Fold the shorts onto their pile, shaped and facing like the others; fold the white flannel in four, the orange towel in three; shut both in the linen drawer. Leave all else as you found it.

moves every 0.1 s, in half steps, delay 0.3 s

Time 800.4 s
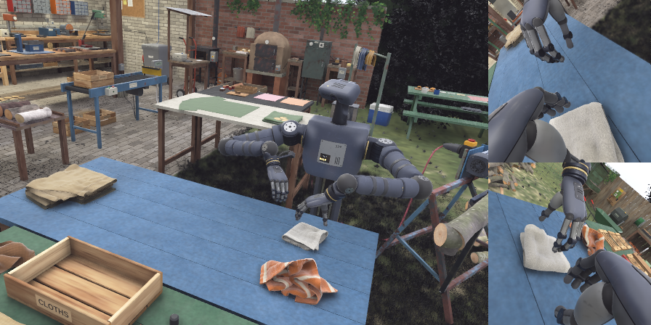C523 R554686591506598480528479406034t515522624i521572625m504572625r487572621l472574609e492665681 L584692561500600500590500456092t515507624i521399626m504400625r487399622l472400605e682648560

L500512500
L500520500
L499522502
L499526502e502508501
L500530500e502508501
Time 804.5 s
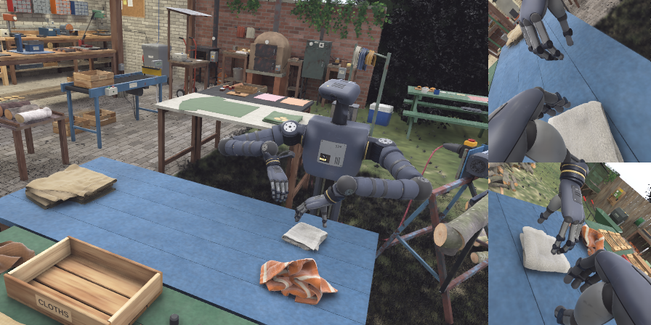C523 R554685591506598480528479406034t515522624i521572625m504572625r487572621l472574609e492665681 L584692560500600500591500459092t515507625i521400626m503399626r488399622l472400605e682649560

L529454447500468500500
L531454441500468500500
L535460436500468500500
L534462434500468500500
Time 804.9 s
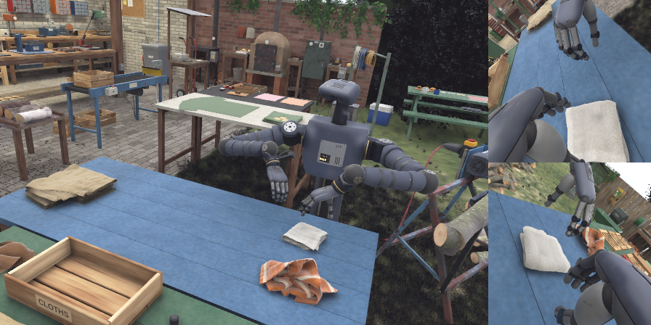C523 R554686592506598481528479406034t515522624i521572625m504572625r487572621l472574609e492665681 L587680554500600500598500479092t515507625i521400626m503399626r488399622l472400605e687641561

L533464435500468500500
L530466436500468500500
L528468439501470496500
L523470443501470491500e492470501
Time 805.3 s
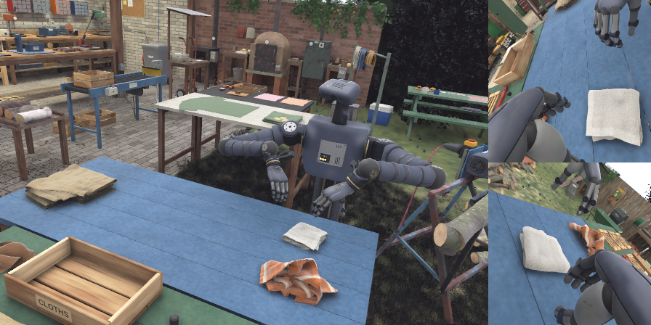C523 R554685591506598480528479406034t515522624i521572625m504572625r487572621l472574609e492665681 L594671541500600501600500503092t515507625i521400626m503399626r488399622l472400605e693636562

L520474443502470490500e483466500
L521476442504470488500
L522480444504472491500
L518482449504476491500
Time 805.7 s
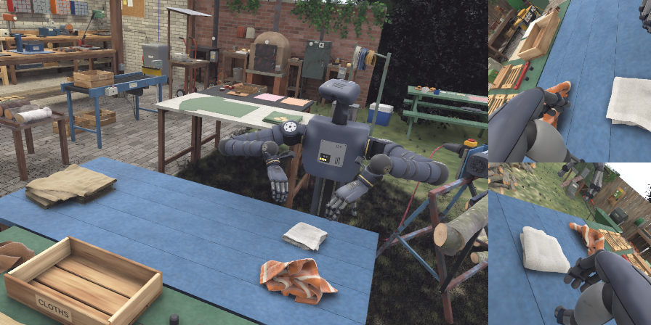C523 R554686591506598480528479406034t515522624i521572625m504572625r487572621l472574609e492665681 L601664528503600502597497526092t515507625i521400626m503399626r488399622l472400605e694632562

L515488457501480491500
L508490467500484493500
L505494482501490496500
L502498494
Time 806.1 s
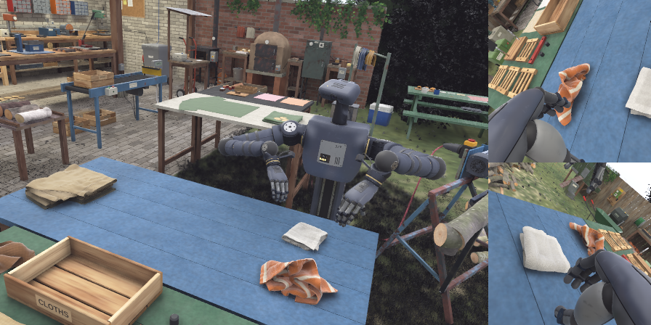C523 R554686591506598480528479406034t515522624i521572625m504572625r487572621l472574609e492665681 L605660516509599507589489545092t515507625i521400626m503399626r488399622l472400605e689627562

hold
hold
B500500499
B501500494
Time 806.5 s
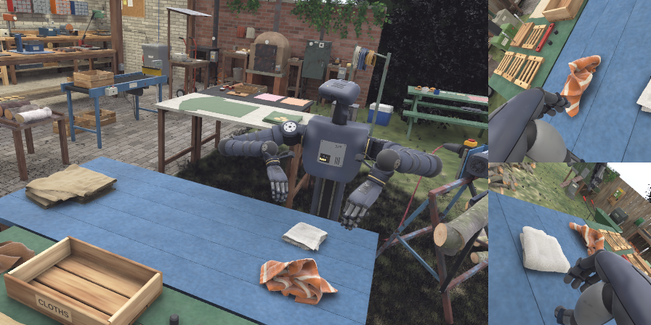C523 R554686591506598480528479406034t515522624i521572625m504572625r487572621l472574609e492665681 L607658511512599508584485552092t515507625i521400626m503399626r488399622l472400605e686625562

B503500485
R500500500500502500500 L500500500 B505500474
R497500500 L496500499 B506500464
B508500456
B509500448
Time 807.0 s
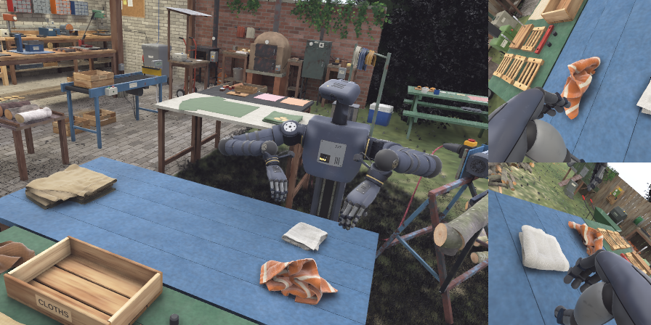C523 R552685592506598480527479406034t515522624i521572625m504572625r487572621l472574609e492665683 L604658511512599508585485550092t515507625i521400626m503399626r488399622l472400605e683625561

R499500502 L499500502 B510499441
B512499434
B513499430
L497500500 B514499426
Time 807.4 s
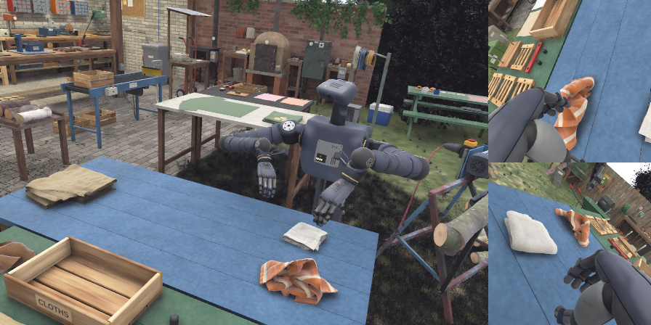C523 R540685600503598480514479403034t515522624i521572625m504572625r487572621l472574609e492665698 L581658513513599506591485539092t515507625i521400626m503399626r488399622l472400605e666625552

B514499422
B514499419
R499500502 B514499418
B515499419
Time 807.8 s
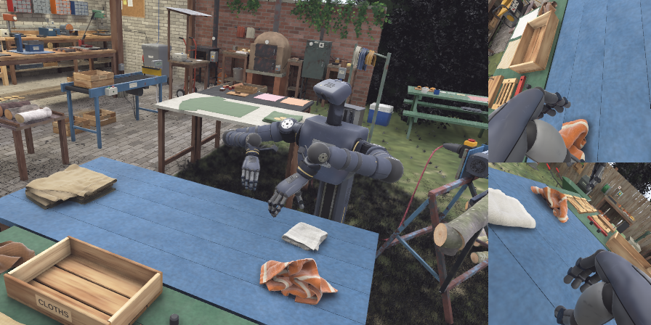C523 R523685616499598479493479402034t515522624i521572625m504572625r487572621l472574609e496665722 L544659522514599503597485519092t515507625i521400626m503399626r488399622l472400605e636625542

B515499421
L500500500 B514499423
B513499427
B512499432
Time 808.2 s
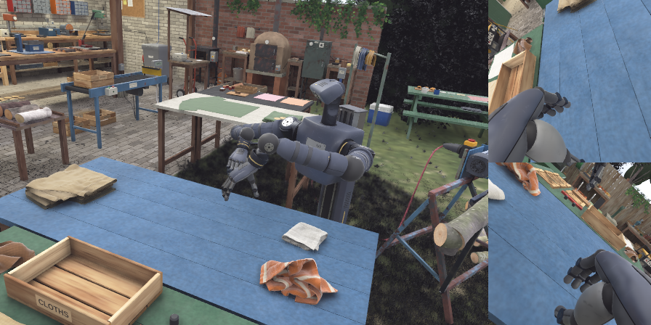C523 R509685635495598480472479406034t515522624i521572625m504572625r487572621l472574609e507665748 L510658539515599500599485498092t515507625i521400626m503399626r488399622l472400605e599625540

B511499438
B510499445
B508499453
B507499461
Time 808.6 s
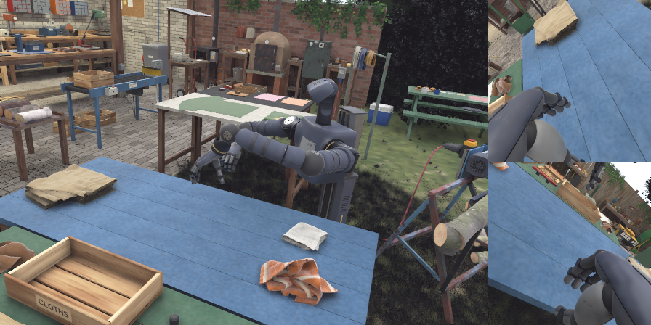C523 R499686659490598482452479415034t515522624i521572625m504572625r487572621l472574609e522665768 L478659565515599497596485476092t515507625i521400626m503399626r488399622l472400605e566625545

L504498498 B505499470
R502500497 L502498497 B504499480
B502499489
R501498496 L502500497 B501499499
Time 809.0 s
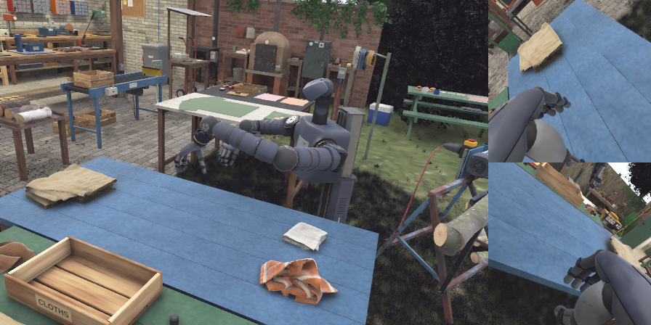C523 R495686678487598484438479424034t515522624i521572625m504572625r487572621l472574609e535665780 L458659589514599494590485460092t515507625i521400626m503399626r488399622l472400605e545625552

L502500497 B501499509
B503500519
R500500500 B505500529
L500502497 B507500539
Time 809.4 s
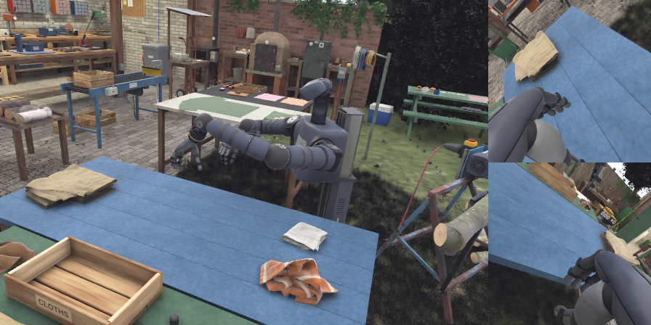C523 R495686682487598484435479427034t515522624i521572625m504572625r487572621l472574609e538665782 L455658594513599494589485456092t515507625i521400626m503399626r488399622l472400605e540625555

R500500497 L501502496 B509500548
B511500556
R500500497 B512500563
R500500497500498500500 L501500498 B512500569
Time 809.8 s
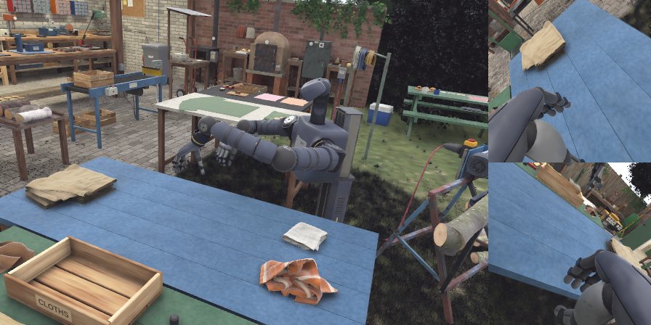C523 R492685672488598483441479422034t515522624i521572625m504572625r487572621l472574609e527665775 L459658582514599495592485463092t515507625i521400626m503399626r488399622l472400605e547625549

B513500575
B514501579
L501500498 B515501583
B516501584
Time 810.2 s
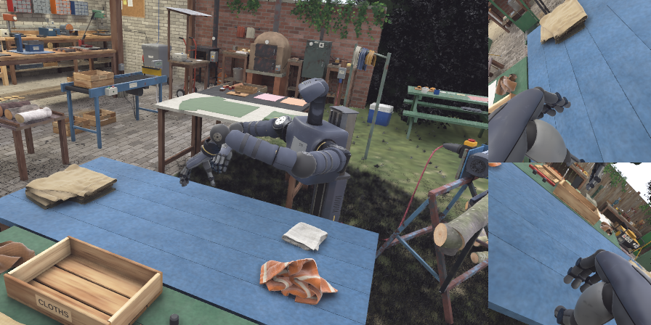C523 R488686649491598481456479412034t515522624i521572625m504572625r487572621l472574609e504665757 L471659555515599497597485480092t515507625i521400626m503399626r488399622l472400605e564625538

L501500498 B516501585
B515501585
B515501583
B515501578
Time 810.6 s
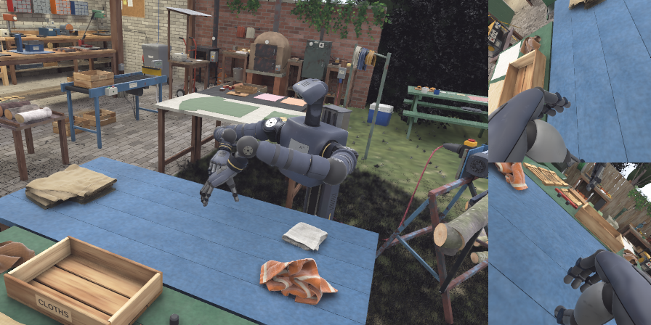C523 R488685623495598480475479405034t515522624i521572625m504572625r487572621l472574609e479665728 L492658527515599500599485500092t515507625i521400626m503399626r488399622l472400605e589625529

B514501574
B512501569
B511501562
L500498503 B510500553
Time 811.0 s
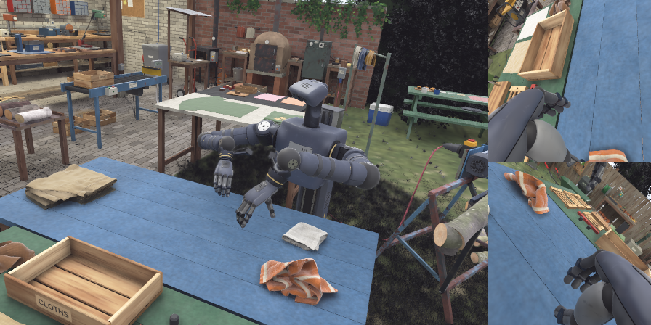C523 R497685590501598479502479402034t515522624i521572625m504572625r487572621l472574609e462665693 L526658498514599504595485527092t515507625i521400626m503399626r488399622l472400605e616625526

B509500545
L496500502 B507500536
R499500502 B505500526
L499498502 B503500516
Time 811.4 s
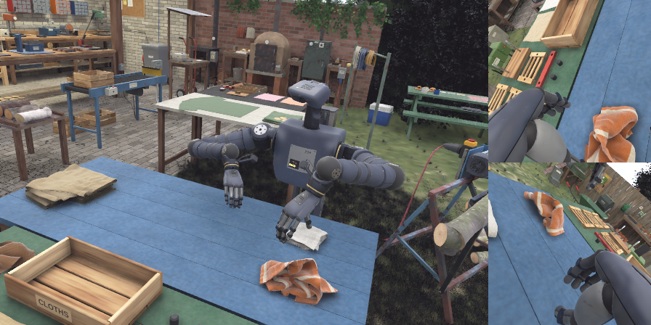C523 R507685571504598480518479404034t515522624i521572625m504572625r487572621l472574609e454665664 L551658486513599507590485542092t515507625i521400626m503399626r488399622l472400605e636625528

R497500505500502500500 L498498503
L496498502
R499500502
hold
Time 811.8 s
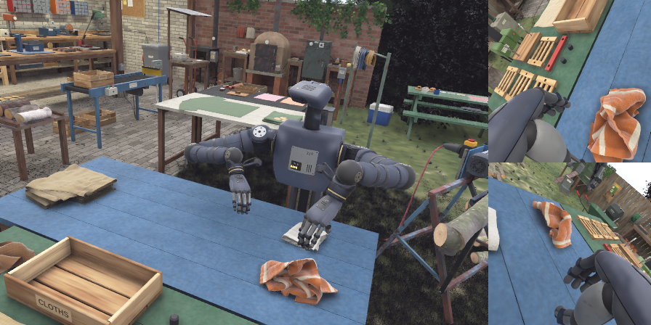C523 R514685560506598480528479406034t515522624i521572625m504572625r487572621l472574609e452665651 L567659480512599508585485551092t515507625i521400626m503399626r488399622l472400605e646625531

hold
hold
hold
R499500487t500495500i500505500m500505500r500505500l500505500 L508506499499504502500t500497500i500503500m501503500r500504500l500503502
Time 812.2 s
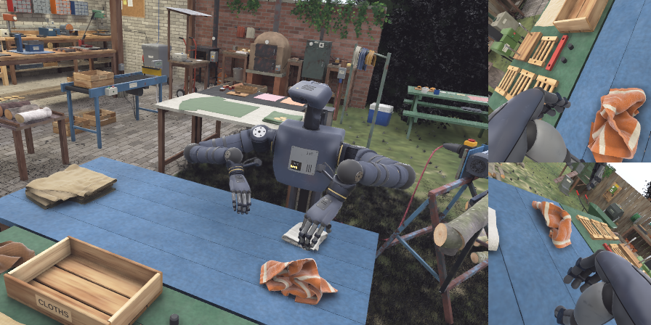C523 R514686561506598480527479406034t515522624i521572625m504572625r487572621l472574609e452665651 L566658480512599508585485551092t515507625i521400626m503399626r488399622l472400605e645625531

R499502470500498500500l500506500 L519512497499508504500t500489500i500511500m501511500r500512500l501510504
R502504452 L529520493498510506500t500489500m500511500r500512500
R503504443500498500500r500502500 L536526491497512508500t500490499i500509499m500511499r500512500l501507503
R501506435500498500500 L542530493499516509500t500490500i500509500m500512500r500512500l500508501
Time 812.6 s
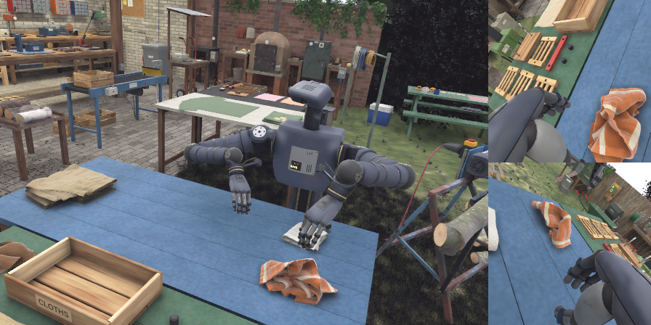C523 R514686560506598480527479406036t515521624i521572625m504572625r487573621l472575609e453666650 L566659480512599507585486550091t515506625i521401626m504400626r488400622l472401605e646626530

R499506428499496502500 L547532492498518510500t500489500i500510500m500512500r500511500
R500506427 L547532492498518510500t500496500i500502500m500501500r500503500l500505500
R501506425500496500500 L548534490498518510500t501483498i500508499m500503499r500502500l500504500
R501506425 L546532490498518510500t500498500i500504500m500503500r500502500l500504500
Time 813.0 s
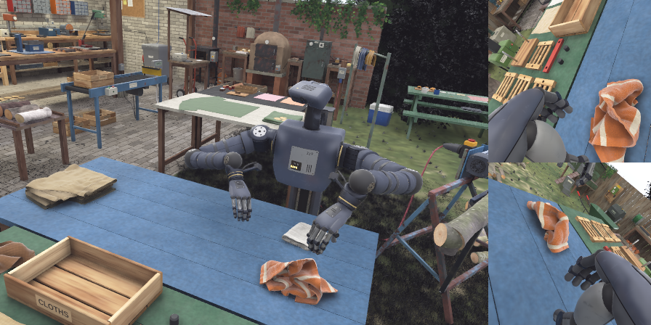C523 R514687548507598481529480406044t515517624i521576625m504577625r487577621l472580609e455669639 L574664478507600505590491542064t515493624i521414625m504414625r488415622l473411609e654631531

R498504426497498500500 L547534489497518508500t500499500i500502500m500501500l500504500
R498506426497498500500 L547532489496518509500t501486497i500510499m500507499e529522511
R500504427497496500500 L547532492498518510500t500501500i500501500m500502500e529518511
R500504427 L547532492498518510500
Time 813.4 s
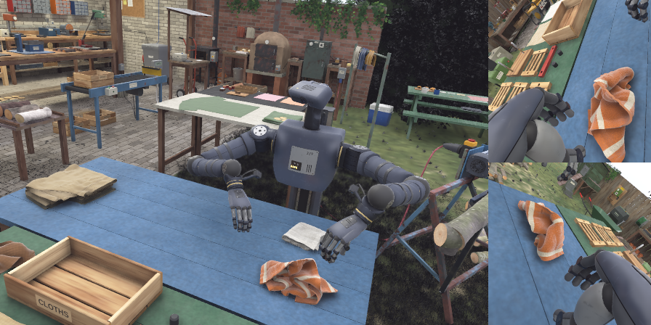C523 R514688534507598481531480407044t515517624i521577625m504577625r487577621l472580609e460672626 L583670476501600502595498531046t515481624i521421625m504419625r488420622l473418609e663638533

R500506427500498500500 L547534492499518509500
R501506432500498500500 L543530491497516508500
R501504440499496502500 L537528492497514508500t500502500
R499502453 L531522495498512506500
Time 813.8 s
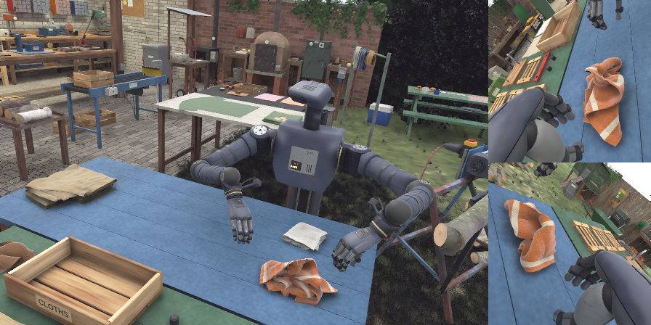C523 R514689515507598481534479408044t515517624i521577625m504577625r487577621l472580609e466672614 L594678474493600500598507516039t515479624i521425625m504424625r488423622l473421609e670643536

R498502464 L523516494499510504500
R499502480498500499500 L512508496
hold
L499498502
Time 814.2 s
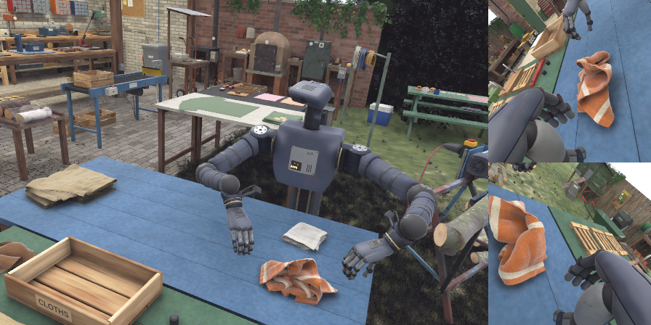C523 R514690502507598481536480409044t515517624i521577625m504577625r487577621l472580609e473670604 L602684472487599499599513505045t515483624i521424625m504423625r488423622l473421609e672647537

hold
hold
hold
hold
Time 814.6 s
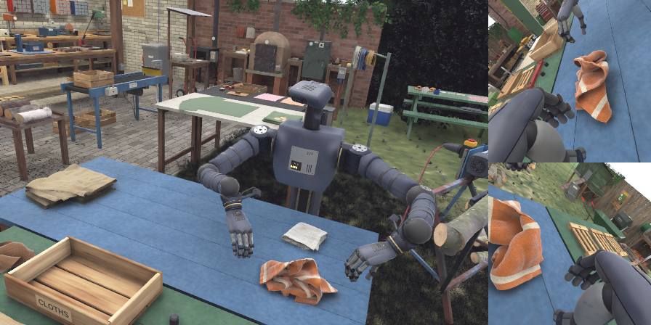C523 R514690500508598481536479409044t515517624i521577625m504577625r487577621l472580609e474670602 L603685472486599500599514503045t515483624i521424625m504423625r488423622l473421609e672648537

L501500498
hold
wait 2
R503500500502504501500t500504500i500498500m500499500r500498500l500497500 L500504503501502506500t500495500i500505500m500505500r500505500l500505500
R508500499502508501500t501514498i500493499m500497499 L500510503500504510500
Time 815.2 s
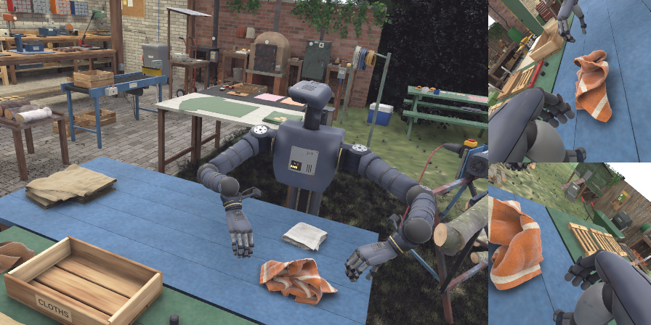C523 R514690500508598481536479409044t515517624i521577625m504577625r487577621l472580609e474670602 L603685472486599500599514503045t515483624i521424625m504423625r488423622l473421609e672648537

R515500496504510501500t500506500i500497500m500499500r500498500 L502516504501504516500i500505500m500505500r500505500
R517500493504512501500t501515497i500492498m500495499 L501520506502506518500t500499500i500501500m499500500r500503500l500503500
R517502493504516501500t499493501i500503501m500500501 L499524504502508521500t501490498i500506499m500502499
R517504493507518500500 L497524505503510524500t500498500i500501500m500501500
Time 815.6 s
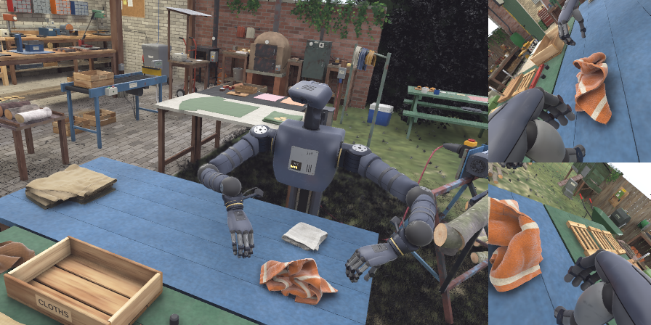C523 R515691500507598481532480407034t516525623i521573625m504575625r487576621l472577609e475670602 L603687472481598500598519501037t515479624i521428625m504428625r488427622l473425609e672649538

R520504492507518500500i500505501 L495524507502510526500t500491499i500506499m501503500
R520506492506518502500 L494526505502510526500t499503501i500498501m500500501
R520508492506518502500e516490480 L494526505503510524500i500498500
R517508493506518502500 L491524506503508524500
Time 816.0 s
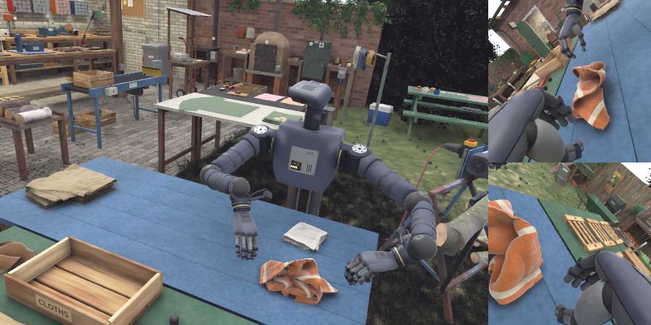C523 R519691498504599485521485403037t515522624i521574626m504574625r487575621l472577609e478669599 L602691473465594503594535495029t516474624i521432625m504429625r488429622l473427609e673655539

R517508493506518502500 L491524506502508526500
R519510494506518502500 L491524506502510526500
R519510494507518500500 L489522505503510524500
R519512494507518500500 L487522505502508521500
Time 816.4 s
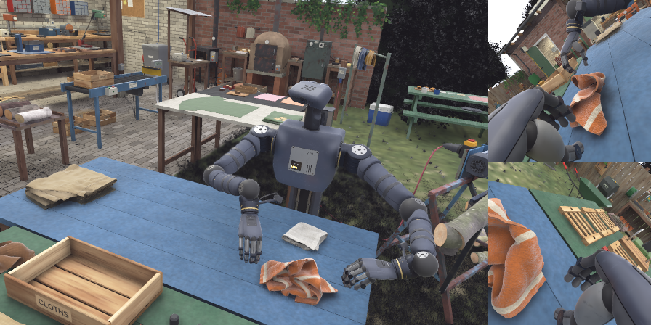C523 R523693497502599489510489401040t515520624i521574625m504574625r487575621l472577609e482668594 L600696474451587507586550491031t515476624i521430625m504429626r488429622l473427609e670662539

R519514494506516502500 L487522505501506516500e464530499
R519518494504512501500 L485522507
R519524494503512500500 L481522506500502503500
R519530494503510500500 L478520504
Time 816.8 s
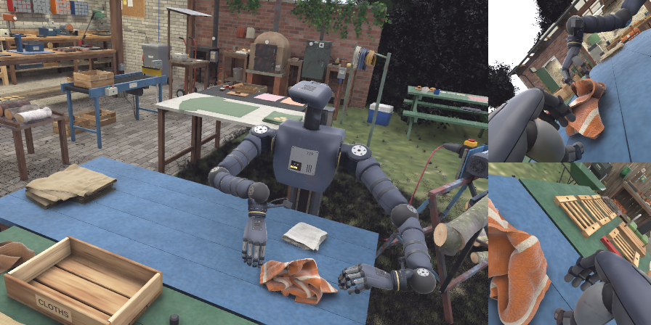C523 R527696495500600495495495400040t515520624i521575625m504574625r487575621l472577609e487668590 L597701476436576512574566486032t515476624i521430625m504429626r488429622l473427609e663669538

R516530494503508500500 L476514503
R511528495503508500500 L475508504
R509524497 L474502506
R507520497 L471500507
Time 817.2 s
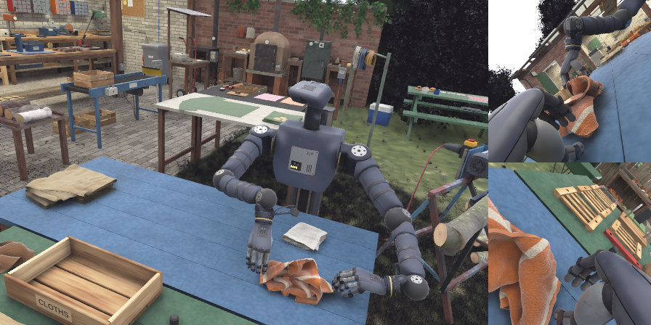C523 R531700494500600497487497401040t515520624i521575625m504574625r487575621l472577609e492669587 L594705477434574514572567485032t515476624i521430625m504429626r488429622l473427609e658673538

R506516499 L471500507
R503514500 L473500508
R503512500 L477500506
R502508501 L482500505
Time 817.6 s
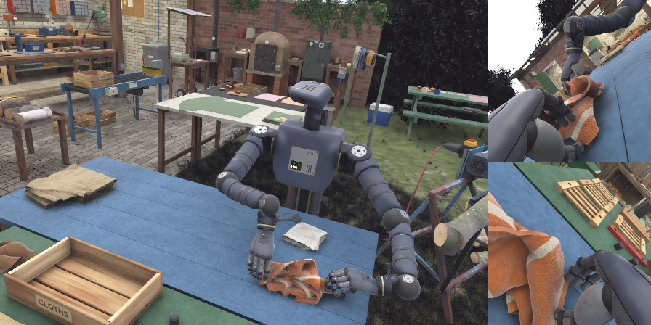C523 R533706493500600498484498401040t515520624i521575625m504574625r487575621l472577609e495671587 L587706478434574513572567485032t515476624i521430625m504429626r488429622l473427609e656674538

R500504500 L489500502
hold
L500500500
Lt501501500
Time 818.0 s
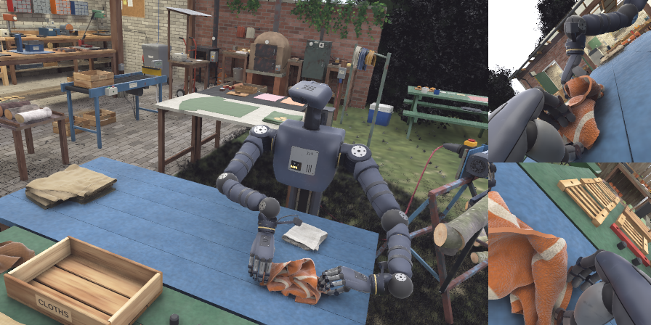C523 R534708493500600498484498401040t515520624i521575625m504574625r487575621l472577609e496672587 L583706479434574513572567485032t515476624i521430625m504429626r488429622l473427609e655675538

hold
R500502500
R500504500 Lt500502500
hold
R500504500t501500500
R500504500
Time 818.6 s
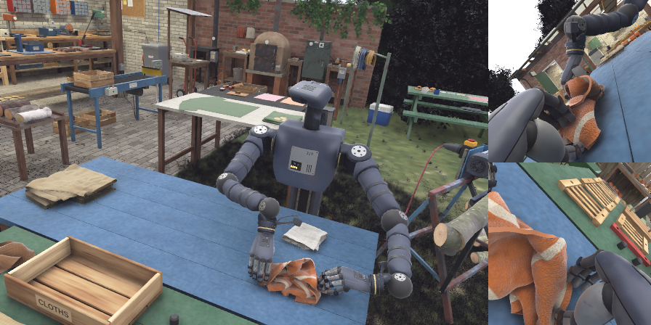C523 R533708493500600498484498401040t515519624i521574625m504574625r487575621l472577609e496672587 L582706479434574513572567485032t515476624i521430625m504429626r488429622l473427609e655675538

R500506500 Lt500501501
hold
Rt501499501
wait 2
Rt500505500i500495500m500495500r500495500l501494500
R500506500t500506500
Ri500495500m500495500r500495500l500494500 Lt500502500
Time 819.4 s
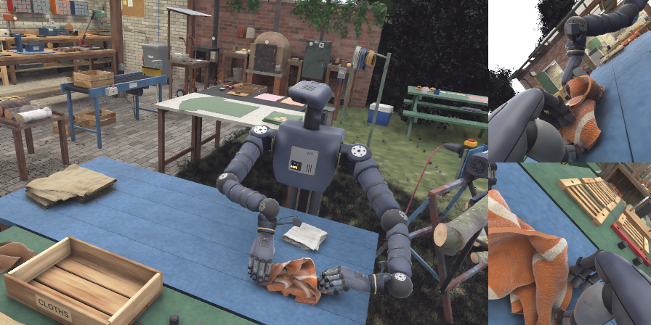C523 R533709493500600498484498401040t515519624i521574625m504574625r487575621l472577609e496672587 L583706479434574513572567485032t515476625i521430625m504429626r488429622l473427609e655675538

Rt500506500i500495500m500495500r500495500l500495500
Rt500506500i500495500m500495500r500495500l500495500
Rt500506500i500495500m500495500r500495500l500495500
Rt500507499i500495500m500494500r500495500l500495500 Lt500502500
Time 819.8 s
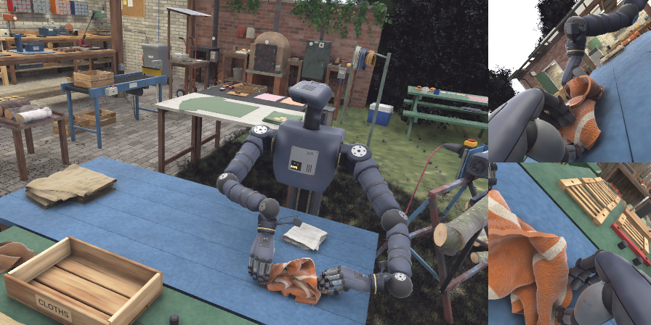C523 R534709493500600498484498401031t515523625i521570625m504569625r487570621l472570609e496672587 L583706479434574513572567485032t515477625i521430625m504429626r488429622l473427609e655675538

Rt501507499i500494500m500495500r500495500l500495500
Rt501507500i500494500m500494500r500495500l500495500
Ri500494500m500494500r500495500l500495500 Lt500502500
Rt500505500i500494500m500494500r500495500l500495500
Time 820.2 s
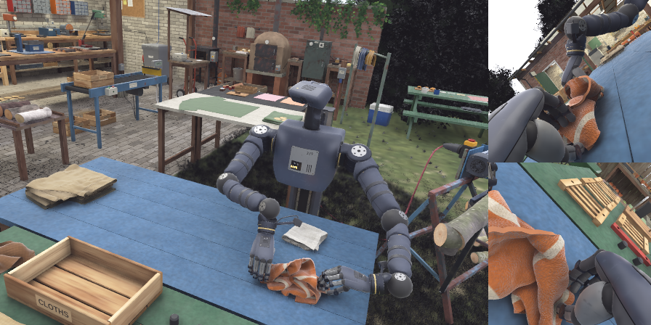C523 R534709493500600498484498401020t514528625i521564626m504563626r487564621l472564609e496672587 L583706479434574513572567485032t515477625i521430625m504429626r488429622l473427609e655675538

R498508499t500508499i500493499m500494499r500495500l500495500
Rt500504499i500492499m500493499r500495500l500495500
Ri500492499m500493499r500495500l500495500
R499508502i500495499m500494499r500495500l500495500
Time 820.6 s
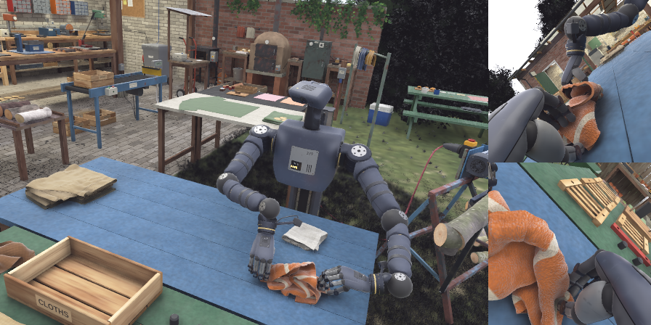C523 R534709493500600498484498401012t515531625i521559626m504558626r487558621l472559609e496672587 L582706479434574513572567485033t515477624i521430625m504429626r488429622l473427609e655675538

R499506502i499498499m500494500r500495500l501495500 Lt500501500
Rt503520494i499488495m501496497r500495500
R497508500t505535486i498480492m501492495
Rt507546475i497473487m501489492l500499500
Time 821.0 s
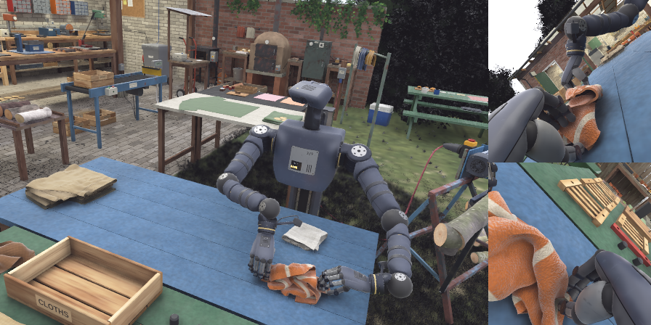C523 R534709493500600498484498401007t514532625i522555627m504551626r487552622l472552609e496673587 L583706479434574513572567485032t515477624i521430625m504429626r488429622l473427609e655675538

hold
R498506499t508542476i498474487m502486493
Rt508542476i497474487
Lt499501500
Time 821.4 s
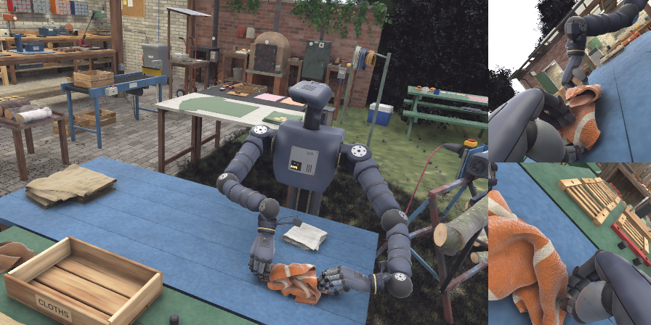C523 R534709493500600498484498401001t513536624i521553626m502552626r487547622l473549609e496673587 L583706479434574513572567485033t515477624i521430625m504429626r488429622l473427609e655675538

hold
Ri497474487m500484491
hold
Rt508542476
Ri497474487
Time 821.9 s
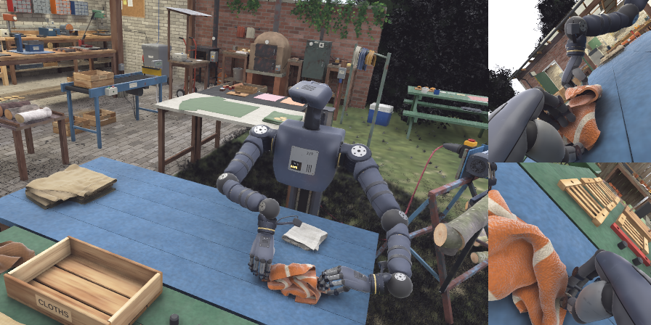C523 R533709493500600498484498401001t513537624i522553626m505553627r487547622l472549609e496673587 L583706479434574513572567485033t515477624i521430625m504429626r488429622l473427609e655675538

R499508502 Lt500501501
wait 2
Lt500501500
hold
Lt500501500
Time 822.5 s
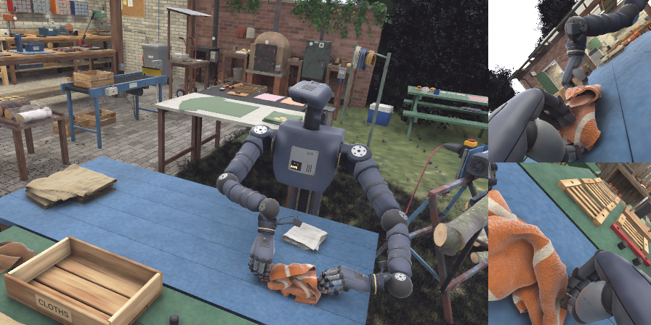C523 R534709493500600498484498401001t512537624i521552626m503553627r487547622l472549609e496673587 L583706479434574513572567485032t515477625i521430625m504429626r488429622l473427609e655675538

R500506500
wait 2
Ri497474487 Lt500495500i500504500m500506500r500505500l500505500
L498502499
Lt500494500m500506500r500505500l500505500
Rt508543476 L498502499t500495500i500504500m500506500r500505500l500505500
Lt500495500i500504500m500506500r500505500l500505500
Lt500495500i500504501m500506500r500505500l500505500
L500500500t500495499i500504500m500506499r500505500l500505500
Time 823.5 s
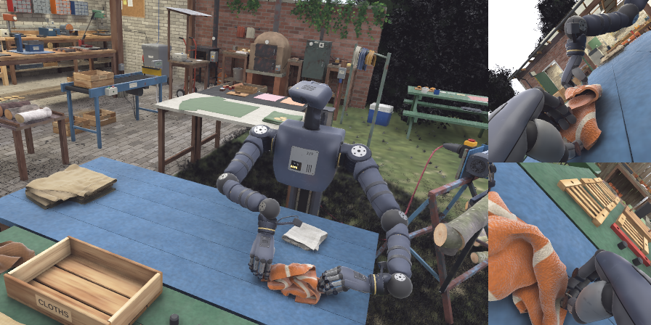C523 R534709493500600498484498401001t513537624i522552626m503553627r487547622l472549609e496673587 L582706479434574513572567485024t515473625i521433625m504434626r488433622l472432609e655675538

Lt500495500i500505500m500506500r500505500l500505500
Lt500495500i500507500m500506500r500505500l500505500
Lm500505500r500505500l500505500
Lt500495500i500506500m500506500r500505500l500505500
